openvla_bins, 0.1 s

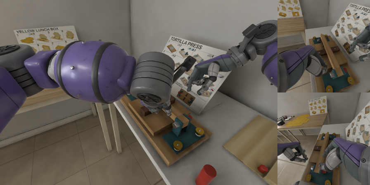R 189 -10 424, -48 88 2, -49 -28 83, 13, tips 15 27 124, 15 67 126, 6 44 74, -10 40 66. L 91 61 409, 54 65 54, 47 29 -83, 0, tips 14 -39 123, 19 -49 125, 7 -44 68, -10 -41 61. Base. Camera 444, 0 -81 -59

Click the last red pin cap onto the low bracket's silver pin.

128 128 128 128 128 128 36 128 128 128 128 128 128 128 128 128 128 128 128 128 128 128 128 128 128 1 128 128 128 128 128 128 128 128 128 128 128 128 133 137 126
